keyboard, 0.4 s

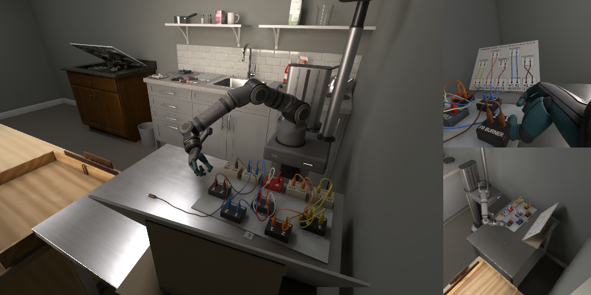R -39 452 619, 66 58 -48, -46 -20 -87, 11, tips 14 23 90, 14 56 91, 5 37 62. Base. Camera 621, 1 49 87, 100 -1 0

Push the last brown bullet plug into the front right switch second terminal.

> r1 x1
